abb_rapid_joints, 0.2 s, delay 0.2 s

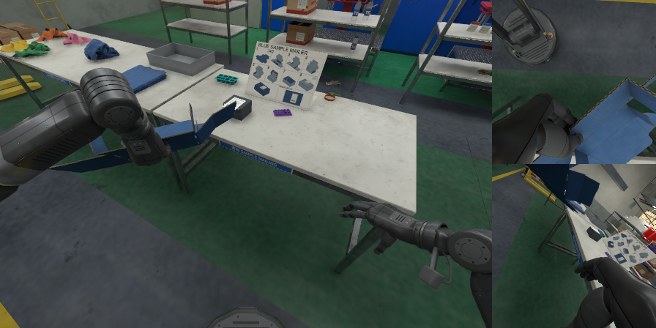R joints -23 35 26 128 70 -67 -32, 325 -311 918, 19 14 -97, 79 57 24, 96, tips 15 -12 123, 21 106 124, 4 107 125, -13 107 122, -28 104 102. L joints 73 49 -60 117 64 -104 -110, 484 252 1093, 85 19 -50, 49 10 87, 0, tips 15 -40 124, 21 -52 125, 4 -51 125, -12 -49 121, -27 -49 108. Torso joints 353. Base. Head 0 46. Camera 75 0 1446, 69 0 -72, 0 -100 0
T_ROB_R: MoveAbsJ [-22.6,35.3,25.6,127.8,70.0,-66.9,-31.5], vmax, fine, tool0;
T_ROB_R: g_MoveTo 96.0;
T_ROB_R: Set_thumb [15.2,-12.2,122.8];
T_ROB_R: Set_index [21.0,105.9,123.9];
T_ROB_R: Set_middle [3.6,106.6,125.5];
T_ROB_R: Set_ring [-12.6,106.7,122.1];
T_ROB_R: Set_little [-28.3,104.4,102.2];
T_ROB_L: MoveAbsJ [73.3,49.1,-59.6,117.0,64.4,-103.8,-110.1], vmax, fine, tool0;
T_ROB_L: g_MoveTo 0.0;
T_ROB_L: Set_thumb [15.3,-39.9,124.0];
T_ROB_L: Set_index [20.6,-52.5,125.1];
T_ROB_L: Set_middle [3.7,-51.4,124.6];
T_ROB_L: Set_ring [-11.7,-49.4,121.4];
T_ROB_L: Set_little [-26.8,-49.3,108.2];
Set_torso [353.4];
Set_base [0.0,0.0,0.0];
Set_head [-0.1,46.0];

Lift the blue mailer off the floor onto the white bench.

T_ROB_R: MoveAbsJ [-22.6,35.6,25.6,127.8,70.3,-67.0,-31.8], vmax, fine, tool0;
T_ROB_R: Set_thumb [14.7,-12.1,122.7];
T_ROB_R: Set_index [21.5,105.7,123.8];
T_ROB_R: Set_little [-28.2,104.2,102.7];
T_ROB_L: MoveAbsJ [80.3,40.5,-66.2,113.1,65.7,-101.8,-110.3], vmax, fine, tool0;
T_ROB_L: Set_thumb [17.3,-75.4,104.2];
T_ROB_L: Set_index [19.1,-28.9,112.3];
T_ROB_L: Set_middle [4.7,-44.4,121.6];
T_ROB_L: Set_ring [-11.9,-47.3,120.3];
T_ROB_L: Set_little [-26.6,-49.3,108.4];
Set_base [0.1,0.0,0.0];
